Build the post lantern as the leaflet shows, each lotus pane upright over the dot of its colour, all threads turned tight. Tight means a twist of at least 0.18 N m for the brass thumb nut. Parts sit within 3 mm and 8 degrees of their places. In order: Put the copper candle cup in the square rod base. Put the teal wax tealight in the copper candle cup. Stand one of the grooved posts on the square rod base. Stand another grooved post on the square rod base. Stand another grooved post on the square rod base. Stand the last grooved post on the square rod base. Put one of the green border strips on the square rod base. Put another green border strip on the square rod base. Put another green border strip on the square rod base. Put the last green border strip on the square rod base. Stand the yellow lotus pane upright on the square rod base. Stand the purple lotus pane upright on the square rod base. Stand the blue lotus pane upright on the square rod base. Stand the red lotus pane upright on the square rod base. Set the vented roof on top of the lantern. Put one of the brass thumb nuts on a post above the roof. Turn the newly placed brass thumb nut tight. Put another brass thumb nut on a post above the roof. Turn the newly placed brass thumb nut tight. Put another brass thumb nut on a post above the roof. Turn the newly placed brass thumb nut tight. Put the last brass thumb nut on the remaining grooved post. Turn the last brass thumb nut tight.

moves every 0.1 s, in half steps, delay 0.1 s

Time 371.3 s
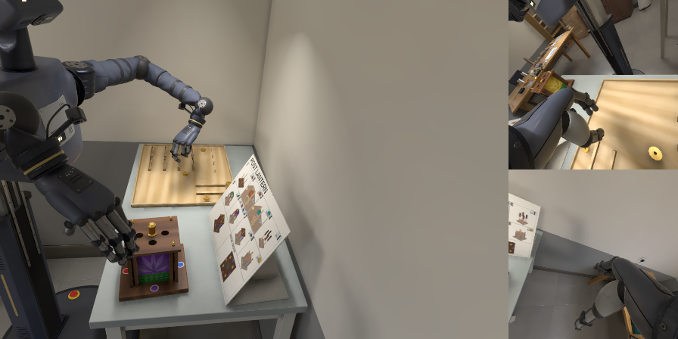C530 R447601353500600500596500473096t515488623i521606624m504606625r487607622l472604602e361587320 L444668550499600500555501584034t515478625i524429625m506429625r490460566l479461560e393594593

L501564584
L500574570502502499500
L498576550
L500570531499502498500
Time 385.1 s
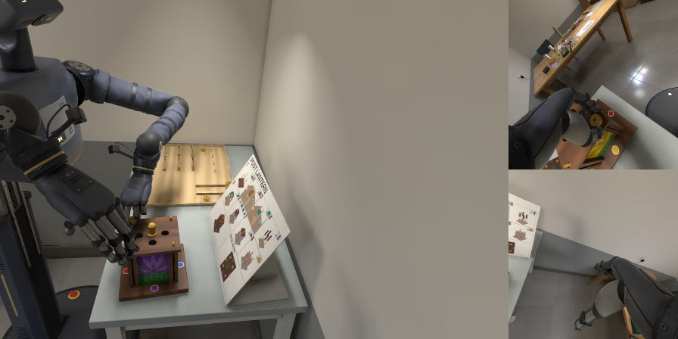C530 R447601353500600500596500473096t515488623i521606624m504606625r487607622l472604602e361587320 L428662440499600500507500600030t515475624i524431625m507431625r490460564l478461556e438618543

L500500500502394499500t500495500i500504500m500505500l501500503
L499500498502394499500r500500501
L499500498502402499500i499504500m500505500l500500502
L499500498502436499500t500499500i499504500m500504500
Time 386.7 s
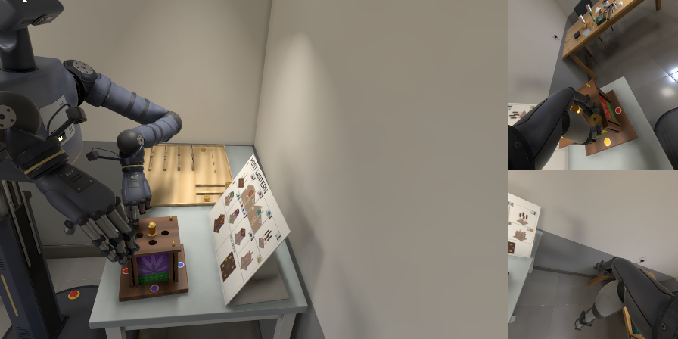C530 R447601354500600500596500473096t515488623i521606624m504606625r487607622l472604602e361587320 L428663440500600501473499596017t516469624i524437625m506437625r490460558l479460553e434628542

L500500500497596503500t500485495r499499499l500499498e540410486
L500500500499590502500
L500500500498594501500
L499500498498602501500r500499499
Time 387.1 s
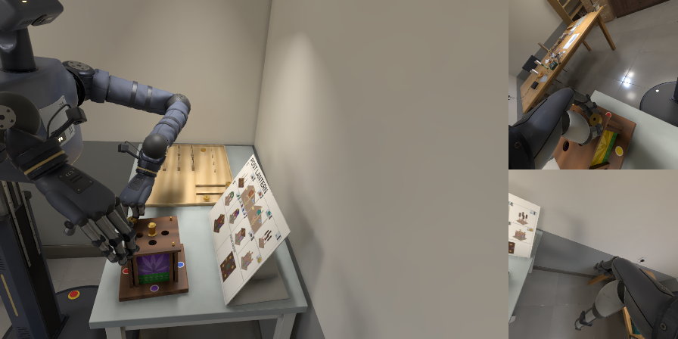C530 R447601353500600500596500473096t515488623i521606624m504606625r487607622l472604602e361587320 L428663440500600501543500590017t516469624i524437625m506437625r490459557l478458551e442612540

L499500498499604502500
L499500498501606502500
L498500499500606500500e512486402
L498500499500606500500t499486496r500499499
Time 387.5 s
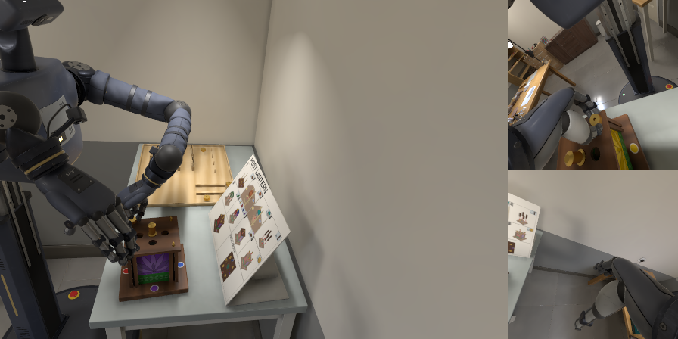C530 R447601353500600500596500473096t515488623i521606624m504606625r487607622l472604602e361587320 L428663440499600499594501535017t516469624i524437625m506437625r490458556l478458551e445613523

L498498499500582500500t499493498i499503499m500503499r500499500
L498498501502546499500t500500499i500499500m500499500r500501500
L498500501502492499500t500501500i500498500m500498500r500501500
L498500501502436499500t499502500i500497500m500497500e500508556
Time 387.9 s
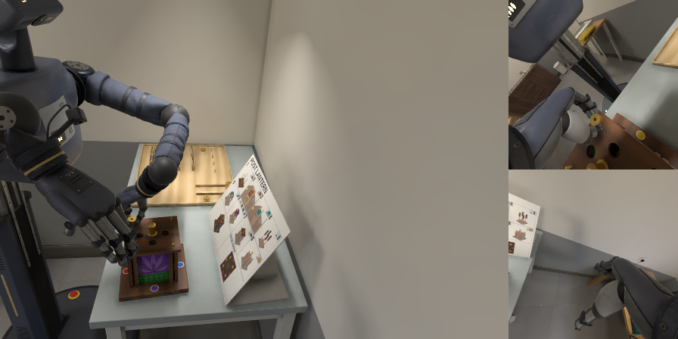C530 R447601353500600500596500473096t515488623i521606624m504606625r487607622l472604602e361587320 L428662440499600499597501477019t517470624i524436625m506436625r490458556l478458551e445610508

L499500502500404500500t499503500i500497500m500496500
L499500504500394500500t500502500m500497500
L499500502500392500500i500499500e489504594
L500500500500394500500t500501500m500499500r500500502l500501501
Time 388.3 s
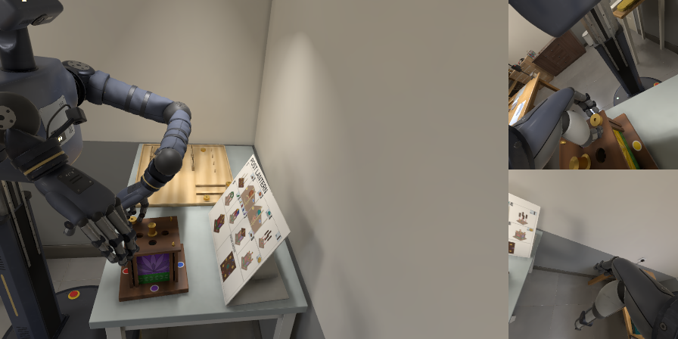C530 R447601353500600500596500473096t515488623i521606624m504606625r487607622l472604602e361587320 L428663440499600500593501537026t516474624i524433625m506432625r490459556l478458551e445613523

L500500500500398500500i500499500r500501504l500501503
L498500501500404500500t499501500r500499505l500501503
L498498501500410500500t499501500m501499500r500501506l501501506e481516546
L496498501498412501500l500501504e465568532
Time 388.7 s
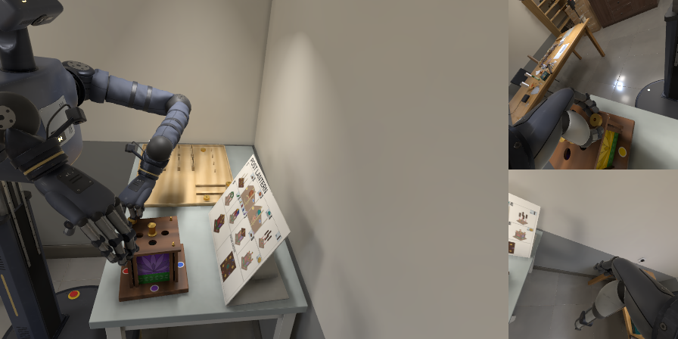C530 R447601353500600500596500473096t515488623i521606624m504606625r487607622l472604602e361587320 L428663440500600501542500591028t516474624i524432625m506432625r490459560l478459553e442611540

L498500501498408501500i500499500r500502503l500500503e454600512
L500500500500402500500r500500502l500500502
L502500499502396499500t500498500i500502500m500503500r500500502l501501503
L501500498501394498500t500496500m500504500l501501502
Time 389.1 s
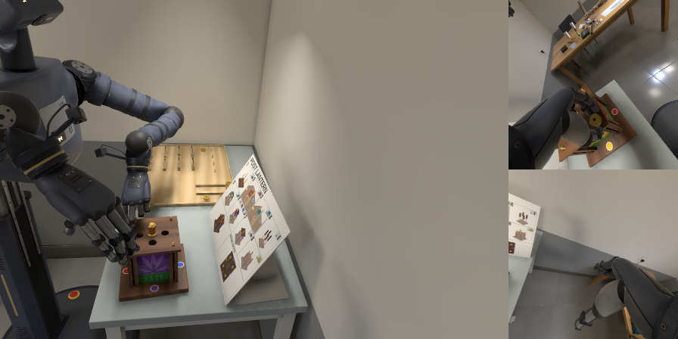C530 R447601354500600500596500473096t515488623i521606624m504606625r487607622l472604602e361587320 L428663440498600500475500597029t515475624i524431625m507431625r490460564l478460557e434627543

L499500498501398498500i500503500m500504500
L499498498502428499500t500497500i500503500m500504500
L500498500502468499500t500502500i500503500m500503500
L501502502501526498500i500503500
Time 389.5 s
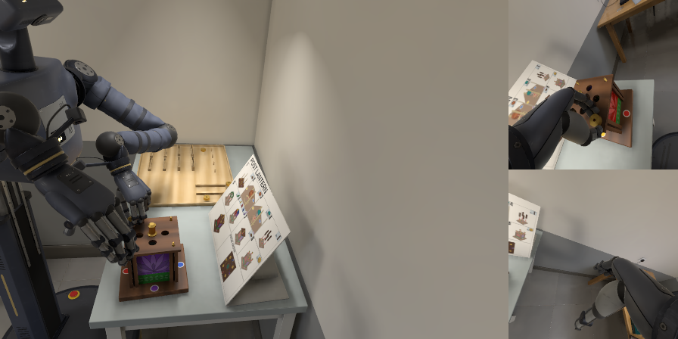C530 R447601353500600500596500473096t515488623i521606624m504606625r487607622l472604602e361587320 L428662440499600499419500559023t515472624i524434625m507435625r490460566l479461559e431638530

L501502502501578498500t501496499i500499500
L501500502502602499500t501490498i499501499m499503498r500499498l500500498
L499500502500606500500t501485496i499504498m499506497r500500497
L498500501498606501500t501485496i499506499m500508497l501500497
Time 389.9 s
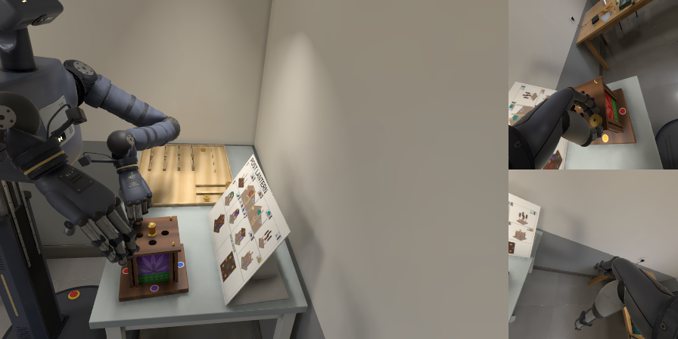C530 R447601354500600500596500473096t515488623i521606624m504606625r487607622l472604602e361587320 L428663440500600501451499587020t516471624i524436625m506436625r490460565l479461559e433631539

L499498498497604503500t499487496m500508497r500500497e537408517
L500498500497598503500r500500497l501499497e543402491
L502498499498590501500t499487496r500500497
L502498499498592501500r500500497l500500498
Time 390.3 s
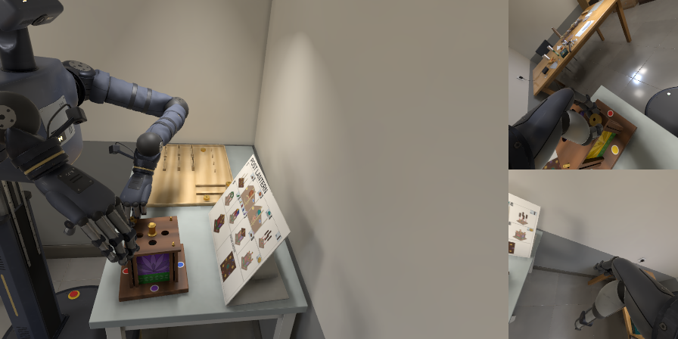C530 R447601353500600500596500473096t515488623i521606624m504606625r487607622l472604602e361587320 L428663440499600500525500597017t516469623i523437625m506437625r490460562l479461556e440614542

L499498498498600501500r500500497l500500498
L499498498500604500500
L499498498500606500500
L499498498500608500500t498487496r499499498l500499499e512490402
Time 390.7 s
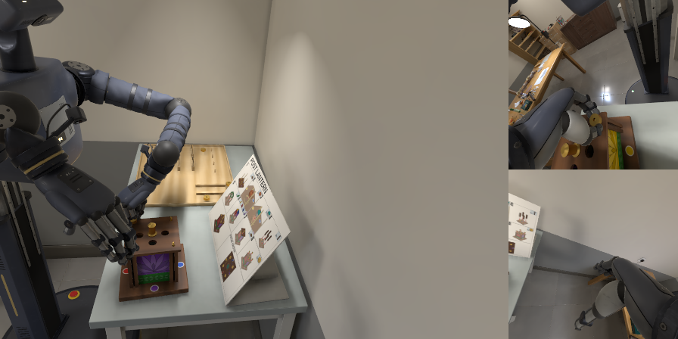C530 R447601354500600500596500473096t515488623i521606624m504606625r487607622l472604602e361587320 L428663440500600500583500556017t516469623i523437625m506437625r491460558l479460553e444613529

L499498498500608500500
L498498499500590500500t499493498i500503499m500504498r500500499
L498498499502554501500t500499500i500501500m500501500r501501501l500501501
L498498499502504499500t500501500i500499500m500499500e500494494
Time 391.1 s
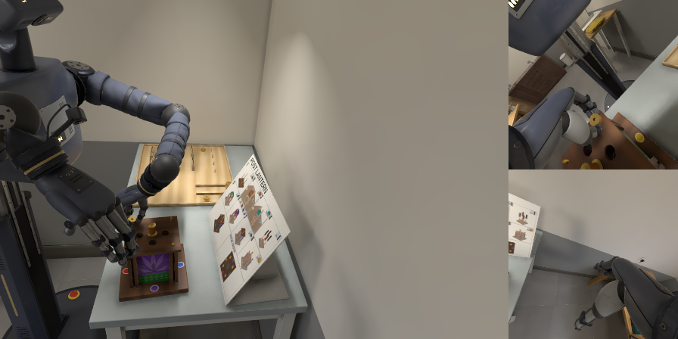C530 R447601353500600500596500473096t515488623i521606624m504606625r487607622l472604602e361587320 L428663440499600499599500485018t517470623i523437625m506437625r490459557l479459552e445611510

L498498501502446499500t499502500i500497500m500497500r500500501e501502545
L499500502500408500500t499503500i500497500m500497500
L501500502500396500500
L501500502500394500500e490506596
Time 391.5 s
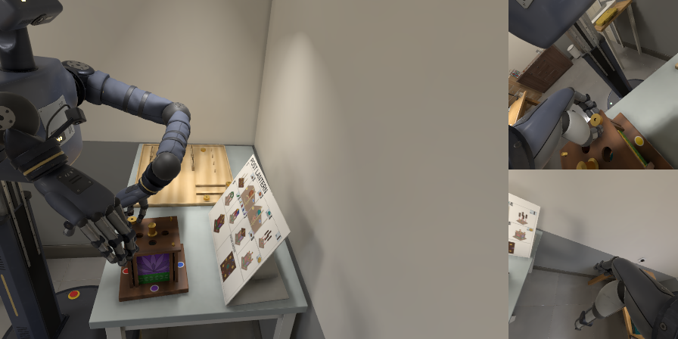C530 R447601353500600500596500473096t515488623i521606624m504606625r487607622l472604602e361587320 L428663440500600500599500515023t516473624i524434625m506434625r491460558l478460553e445611517

L498500501500394500500i500498500m500498500r500500502l501500501
L498500501500398500500t499501500r500500503l501501502
L498500501501406502500i500498500m500498500r500501503l501502503
L498498501498410501500t499502500r500500502l500500504e482508550
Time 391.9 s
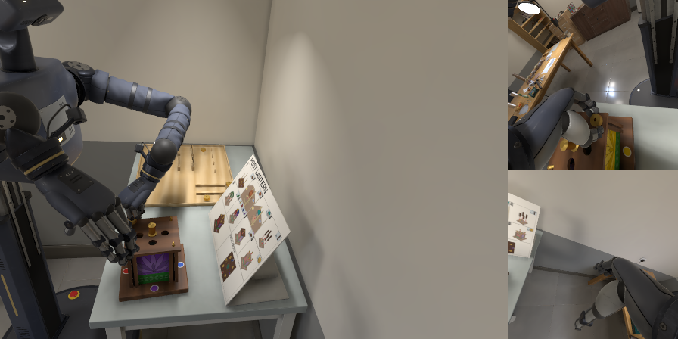C530 R447601353500600500596500473096t515488623i521606624m504606625r487607622l472604602e361587320 L428663440500600501560500580027t516474624i524432625m506432625r491460560l479461554e443612536

L498500501498412501500r500500502e468558535
L498500501500410500500r500500502l500499503e455598516
L501500502502402499500e459594492
L500500500502396499500i500501500m500501500r499499503l500500502
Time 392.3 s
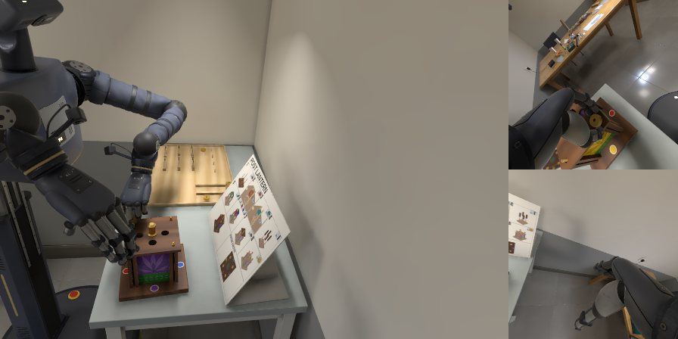C530 R447601353500600500596500473096t515488623i521606624m504606625r487607622l472604602e361587320 L428663440499600500506500600029t516475624i524431625m506431625r491460562l479461558e436622544

L499500498502394499500t499496500i500504500m500504500l500500501
L501500498501394498500
L502500499501420498500i500504500m500504500r500500501
L500500500502458499500t500497500i500503500m500504500
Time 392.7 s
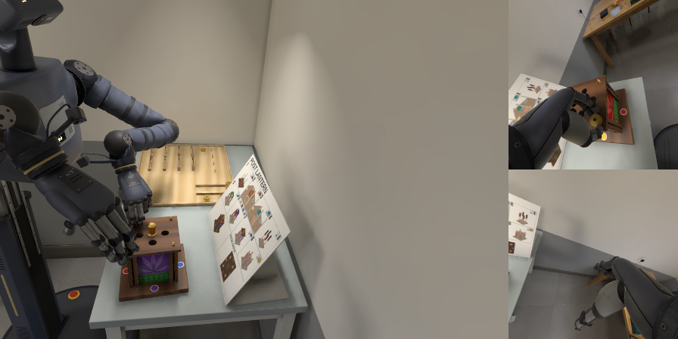C530 R447601353500600500596500473096t515488623i521606624m504606625r487607622l472604602e361587320 L428662440499600499428500569024t515473624i524434625m506434625r490460566l479461560e431637533

L498500501502484499500t501500500i500499500m501500500
L501502502t501494499i500502499m500502499r500500499l500500499
Lt501490498i499504499m500503498r500500497l501500497
L500500500502500499500t501495499i499502500m500502499
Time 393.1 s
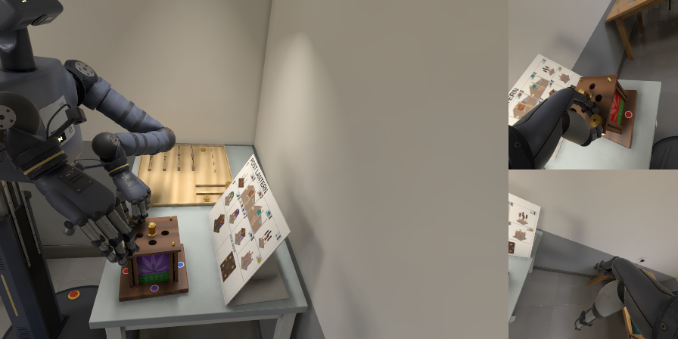C530 R447601353500600500596500473096t515488623i521606624m504606625r487607622l472604602e361587320 L428662440499600499416500554021t515472624i524436625m506436625r490460566l479461560e430640528

Lt500493498i499504499m500503499r500500497
L500500500t501491498i500505499m500504499r500500497l501500497
L500500500500532500500t501490498
L500502500500576500500t501489498i499506499m500505499r500500497
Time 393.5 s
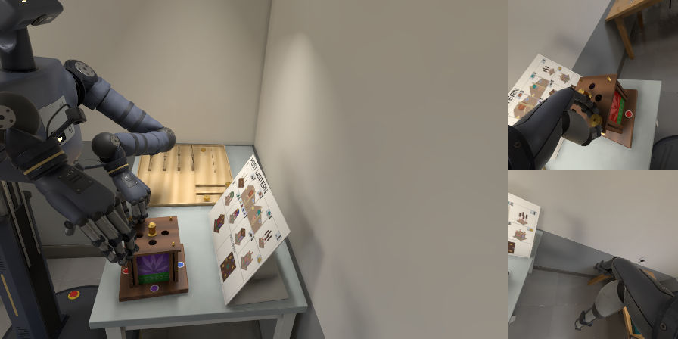C530 R447601353500600500596500473096t515488623i521606624m504606625r487607622l472604602e361587320 L428663440499600500416500554019t515471624i523437625m506437624r490460562l479461556e430640527

L501502502500600500500t501488497m500506499r500499497l500500498e518440578
L501500502498604501500t501486496i499506498m500506498l500500498
L500502500498604501500t500485495i499508497m500507497r500499498
L498502501499604502500t500486496r500499498l500499498e536414518
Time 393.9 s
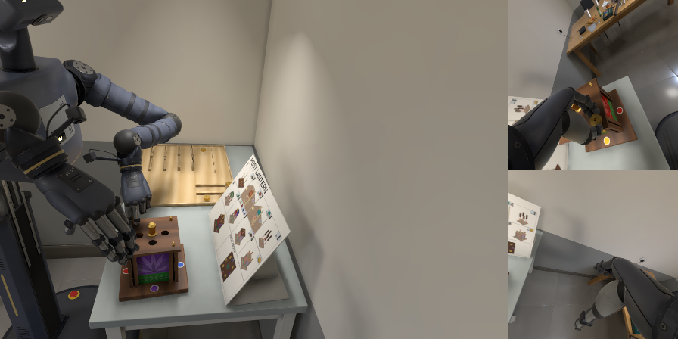C530 R447601354500600500596500473096t515488623i521606624m504606625r487607622l472604602e361587320 L428663440500600501466499594018t516470624i524437625m506437625r490460559l479461553e434629541

L500500500499598502500i499507498m500506498e544400495
L500500500498592501500t501485495
L500500500498590501500m500507497r499499499l500499499
L500500500499598502500t499485495
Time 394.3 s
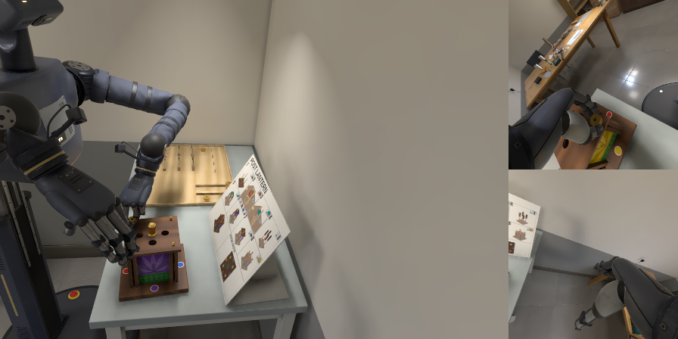C530 R447601353500600500596500473096t515488623i521606624m504606625r487607622l472604602e361587320 L428663440500600500537500593017t516470624i524438625m506438625r490459557l479460552e441612541

L500500500501604502500i498508498r499499499l500499500
L499500498500606500500t499486496r500499499l500499500
L499500498498606501500e513490406
L498500501498606501500
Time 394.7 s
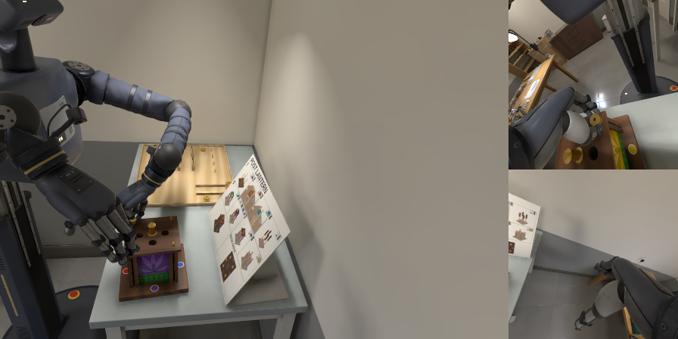C530 R447601353500600500596500473096t515488623i521606624m504606625r487607622l472604602e361587320 L428663440499600500591501542017t515469624i524437625m506437625r490458556l478459551e444613525

L498500501499594498500t500490497i499505498m500504498
L499500498501560498500t500498500i500501500m500501500
L499500498502516499500t500501500i500498500m500499500
L498500501500458500500t499502500i500498500m500497500e501502537
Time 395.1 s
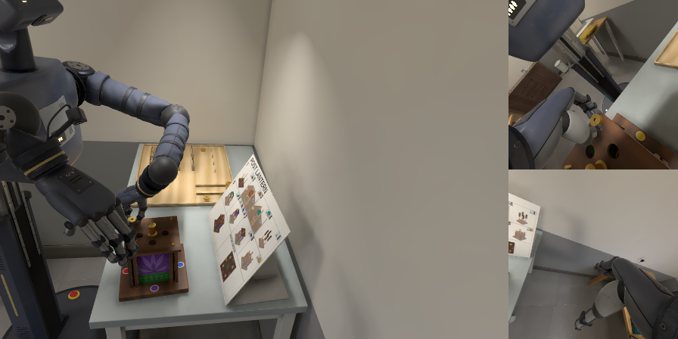C530 R447601353500600500596500473096t515488623i521606624m504606625r487607622l472604602e361587320 L428663440499600500598501479018t516470624i524437625m506437625r490457556l478458551e445610509

L501502502499412498500t499503500i500497500m500496500
L501500504502396499500t500503500i500496500m500496500
L499500504502394499500i500497500m500497500e490506598
L500500500500392500500i500497500r500502502l500501501
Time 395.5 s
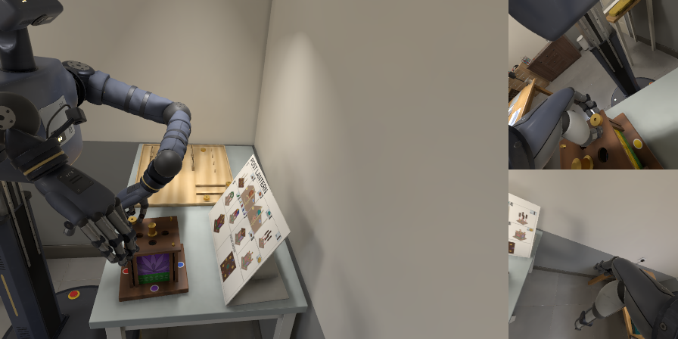C530 R447601353500600500596500473096t515488623i521606624m504606625r487607622l472604602e361587320 L428663440499600500596501529025t515474624i524433626m506434625r490457556l478458551e445612521

L500500500500394500500m500498500r500501503l501502505
L498500501500402500500r500502507l500501503
L498500501498408499500l501501506
L498500501498410499500e471546539
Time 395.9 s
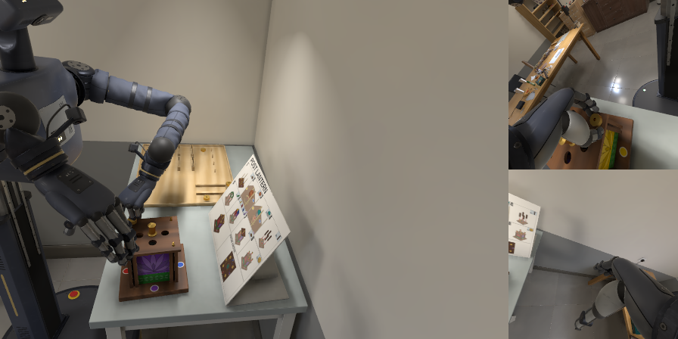C530 R447601353500600500596500473096t515488623i521606624m504606625r487607622l472604602e361587320 L428663440499600501548499588029t515475624i524431626m506431625r490459559l478460554e442612538

L498500501500408500500r500500502l501501504e453602518
L500500500500400500500r500500502e456602497
L500498500499396498500t500499500i500502500r500500503
L499498498501394498500t500495500i500506500m500504501l500500501
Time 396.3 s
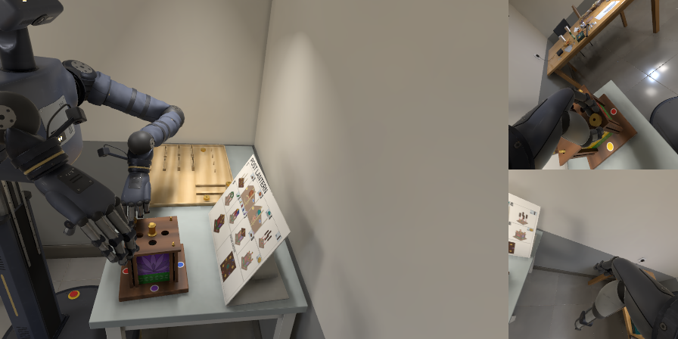C530 R447601353500600500596500473096t515488623i521606624m504606625r487607622l472604602e361587320 L428663440498600500480499598030t515475624i524431626m506431625r490460564l479461559e434626543

L501500498502394499500
L501500498499416498500t500496500i499505500m500504500
L500498500501454498500t500499500i499501500m500501500
L498500501502510499500t501494499i499502499m500502499r500500499l500500499
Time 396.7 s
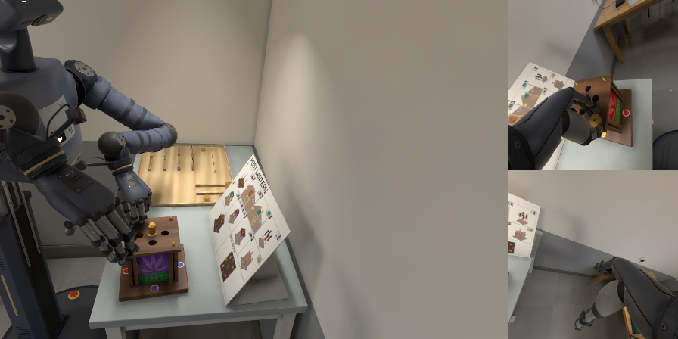C530 R447601353500600500596500473096t515488623i521606624m504606625r487607622l472604602e361587320 L428663440499600499420500560022t514473625i524436626m506434626r490460566l479461560e430639530

L500502500502566499500t501488497i499505498m500504498r500500497l501500497
L501502504501596498500t501487496m500505498
L503500503499606498500t500487496i500506498m500505498r500500497
L502500501498606501500t500486496i499507498m500506498r500500497l501500497
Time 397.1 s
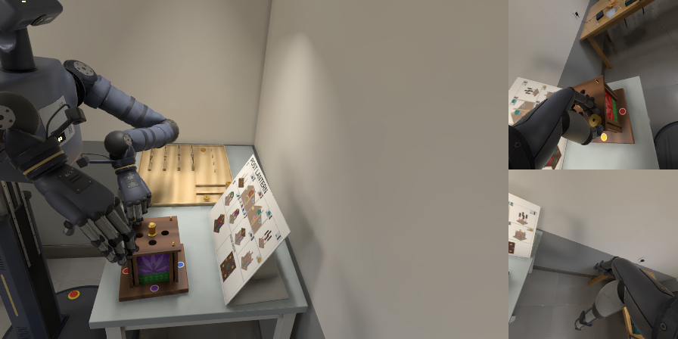C530 R447601353500600500596500473096t515488623i521606624m504606625r487607622l472604602e361587320 L428663440499600500446499584019t516470624i523437625m506436625r490460564l479461557e432634537

L502500499498604501500t499486496i499508498e537410522
L502498499498600501500t499485496i499508498m500507498r500500497e545396499
L504498499498594501500r500500497l500500498
L504498499498592501500
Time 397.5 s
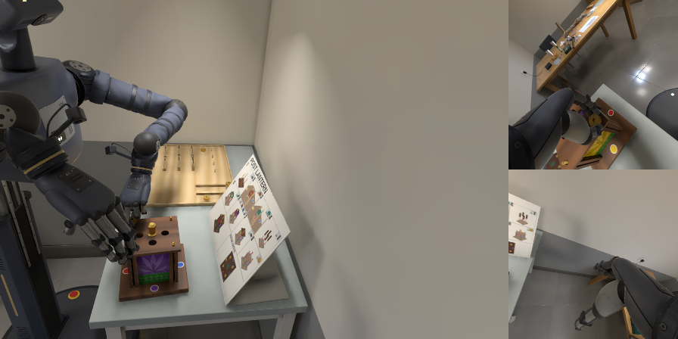C530 R447601353500600500596500473096t515488623i521606624m504606625r487607622l472604602e361587320 L428663440500600501520499598018t516470624i524438625m506436625r490460561l479461555e439615542

L504500499499598502500
L503500497499604502500t499485495r500499498l500499498
L501500498498606501500e518494411
L501500496498608501500t499487496i498507498
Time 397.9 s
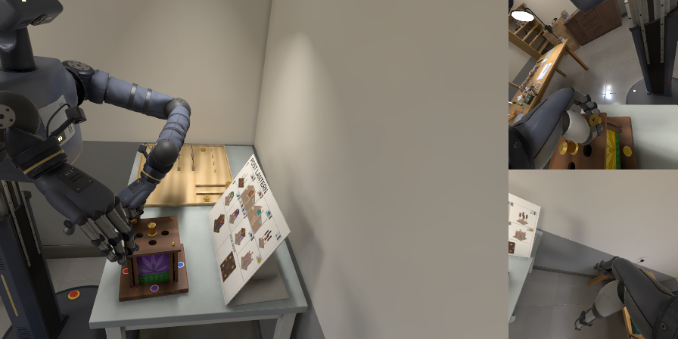C530 R447601354500600500596500473096t515488623i521606624m504606625r487607622l472604602e361587320 L428663441500600501579500561018t516470624i524438625m507436625r490460558l479460553e443613530

L499498496498608501500m499506497r499499499l500499499
L499498496498600501500t499491497i499505498m500505498e503484408
L499498496500566500500t500497499i500502499m500501499r500500501
L497498497500522500500t500501500i501499500m500499500r501501501l500501501
